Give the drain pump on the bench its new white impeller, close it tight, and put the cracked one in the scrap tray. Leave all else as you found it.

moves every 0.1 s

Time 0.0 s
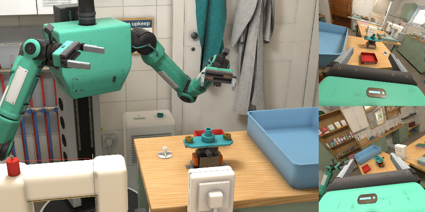C522 R450600598596508473472517406110e357678601 L558645656485512402402490514110e539693780

R499499501 L499499501
R499497501 L499497501
R499493501e500494501 L499492501e501493499
R499487501e499488502 L499486500e500487499
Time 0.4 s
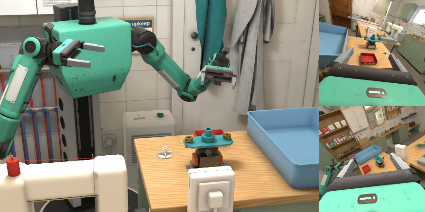C522 R450598597596508473472517406110e357676601 L558643656485512402402490514110e539692780

R498481501e500482501 L499481501e500481499
R498476501e501478498 L499476501e502479499
R499473501e503475496 L499473501e504476498
R499476500e502477498 L499476500e503478499
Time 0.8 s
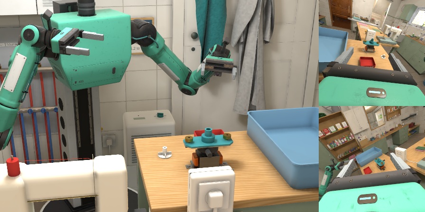C522 R450587598596508473472517406110e357667600 L558633656485512402402490514110e540682780

R499478500e500480500 L499478501e501479499
R499479501e500481501 L499479501e500480499
R499479501e500480501 L499479501e500479499
R499479501e500481501 L499479501e500479499
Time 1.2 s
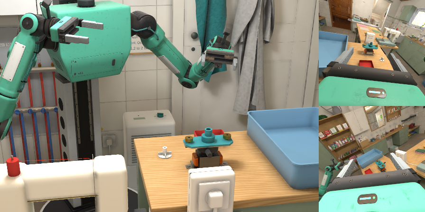C522 R450580598596508473472517406110e357657600 L558625656485512402402490514110e540673780

R499478501e500479500 L499478501e501479499
R499479501e500480500 L499478501e501479499
R498479501e500480500 L499478500e501479499
R498479501e500481501 L499479500e500479499
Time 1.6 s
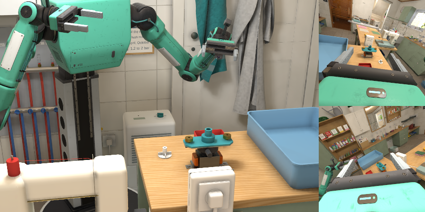C522 R450569598596508473472517406110e357648600 L558614656485512402402490514110e540664780

R499479501e500481501 L499479501e500479500
R499479501e500481501 L499479501e499479500
R499483501e498484504 L499483501e497482500
R499489501e498490505 L499490501e496487500
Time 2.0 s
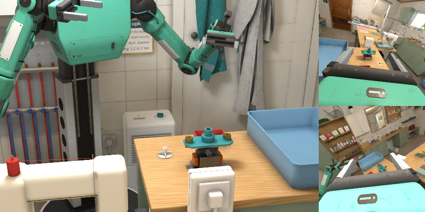C522 R450562598596508473472517406110e357640601 L558607656485512402402490514110e540655780

hold
hold
L499498500
hold
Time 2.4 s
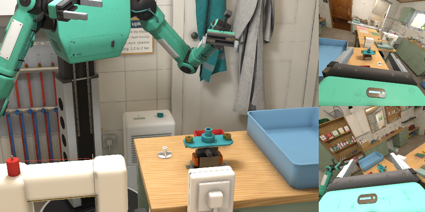C522 R450561598596508473472517406110e357639602 L558606656485512402402490514110e539654780

hold
R498499501 B501500500
B509497500
B523492500
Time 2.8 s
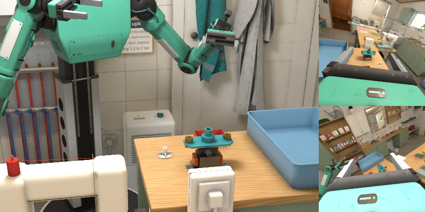C522 R450561597596508473472517406110e357639600 L558606656485512402402490514110e539654778

B536487500
B545484500
B548484500
B546485500
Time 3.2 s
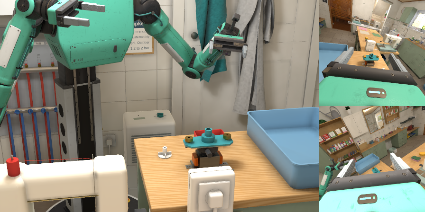C522 R455562573596508473472518406110e361639581 L563607632485513402402490514110e544654759

B537487500
B525491500
hold
hold
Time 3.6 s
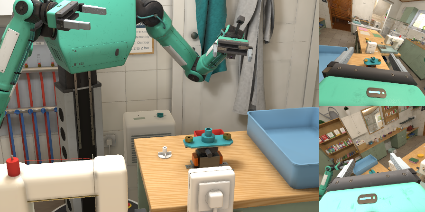C522 R457562565596508473472518406110e363639569 L564606623485513402402490514110e545654748

hold
hold
hold
hold
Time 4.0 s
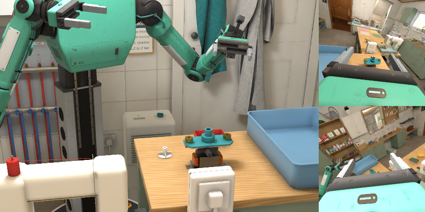C522 R457561566596508473472517406110e363639570 L564606624485512402402490514110e546654748

hold
hold
hold
hold
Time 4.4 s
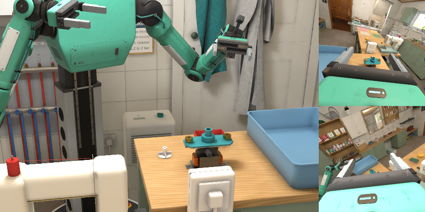C522 R457561566596508473472517406110e363639570 L564606624485512402402490514110e546654748

L498507490501501490495
L496516479502503479484
L494521474505506469500
L494524472508508461490
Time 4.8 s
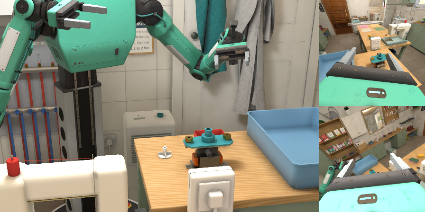C522 R457561566596508473472517406110e363639570 L563612617484520403403517519094e551651745

L494524474510510459500
L495522477511513459491
L495521479512516460500e531473476
L495520480513518461490e527477470
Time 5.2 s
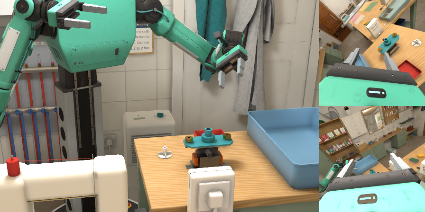C522 R457561566596508473472517406110e363639570 L561624604486548413443568546066e565640737

L495519482514520463500
L496519483515522465490
L496518483515525467500
L496518484516527469491
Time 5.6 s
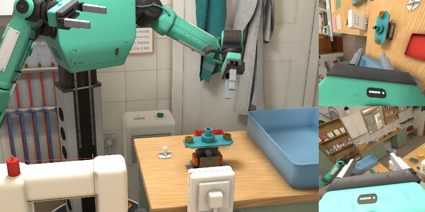C522 R457561566596508473472517406110e363639570 L559633596490572431502570572046e574630722

L496518484517530471500
L495517483517532473492e505489449
L495517483518534476500e501489447
L495518483519534479500
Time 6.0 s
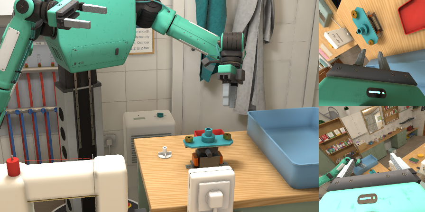C522 R457561566596508473472517406110e363639570 L558641589493590458561537570038e576625701

L495519482519536482500
L495520482520537485500
L495523481520536489500
L495524482519533492500
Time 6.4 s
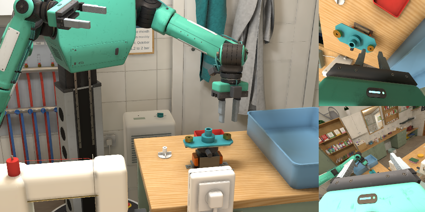C522 R457561566596508473472517406110e363639570 L556650581497599486592508538038e574618678

L497522489513524495500e492485467
L498517496507514498500e496490483
L500508501503506499500
hold
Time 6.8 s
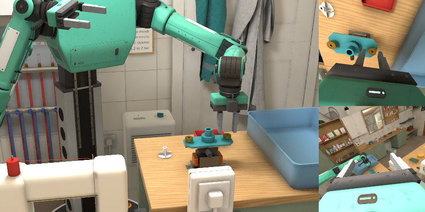C522 R457561566596508473472517406110e363639570 L555658578500600501599500514038e571614669

L500499501
hold
hold
hold
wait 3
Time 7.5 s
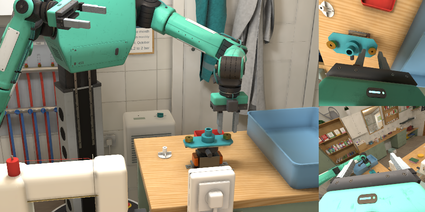C522 R457561566596508473472517406110e363639570 L555658578500600500599500514038e571614669

L500498502
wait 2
L499499501
hold
L499500501
L500505500
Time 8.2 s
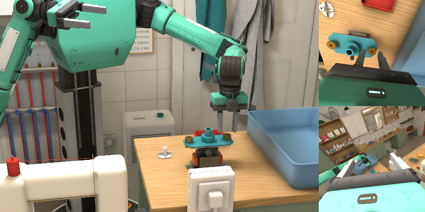C522 R457561566596508473472517406110e363639570 L555658578500600500599500514038e571614669

L500510499
L500512500
L500512501
L500507501
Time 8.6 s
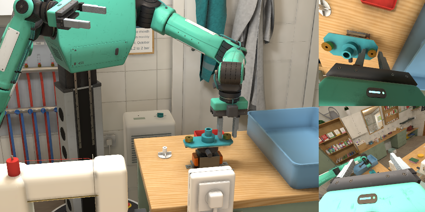C522 R457561566596508473472517406110e363639570 L556663578500600500599500514038e570616669

hold
L499499501
hold
L499499501500496500462
L500499501500477501500
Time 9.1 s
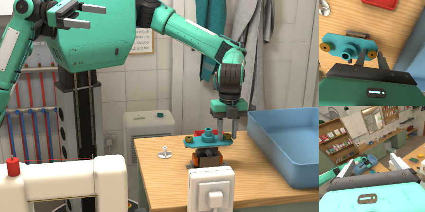C522 R457561566596508473472517406110e363639570 L556664578500600500599500516026e570616669

L499499501500456501500
L499499501500447500500e494511498
L499499501500445501500
L499499501500445501500
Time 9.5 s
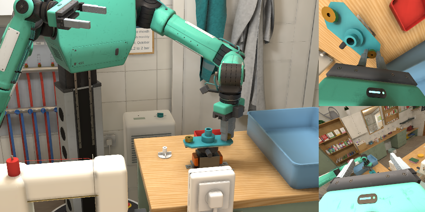C522 R457561566596508473472517406110e363639570 L556664578500600500562500578025e569620669

L499499501500445501500e492513497
L499499501500445501500
L499499500500445501500
L499499500500445501500e490513496
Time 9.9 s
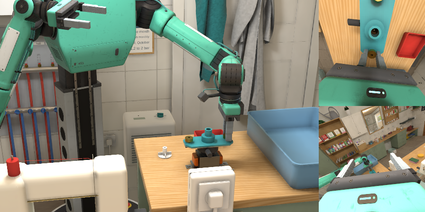C522 R457561566596508473472517406110e363639570 L556664578501600500483500599025e566625669

L499499500500445501500e494506497
L499499500500445501500
L499499500500446501500e499500498
L499499500500445501500e499500498
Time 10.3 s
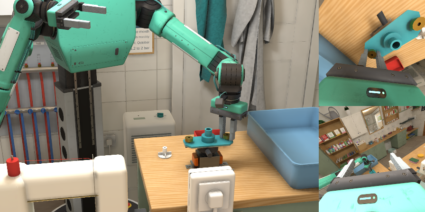C522 R457561566596508473472517406110e363639570 L556663578501600500416500554025e564627669

L499499500500444501500e500498498
L499499499500444501500e499499498
L500499499500445501500e500498498
L500499499500445501500e499499498
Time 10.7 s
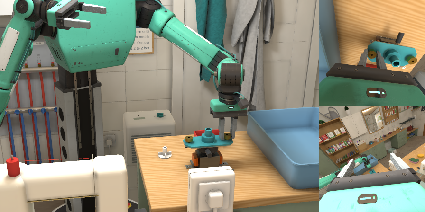C522 R457561566596508473472517406110e363639570 L555663578501600501403501474025e564627669

L500499499499444501500
L500499499499444501500e499500499
L500499499499445501500e501498499
L500499500499445501500e501498499
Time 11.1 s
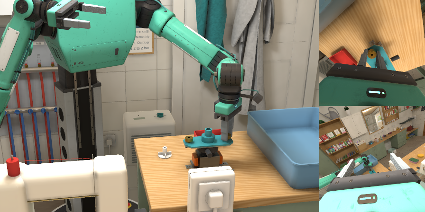C522 R456561566596508473472517406110e363639570 L555663578500600501454501411025e564627668

L501499500499445501500
L501499500499444501500e500499499
L501499500500444501500
L500499500500444500500e501497499
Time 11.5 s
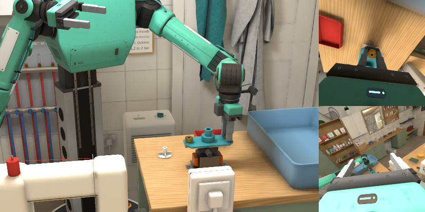C522 R456561566596508473472517406110e363639570 L555663578500600501525501403025e564627668

L500500500500445500500
L501500501500445500500
L501500501500449501500
L500500501500467501500
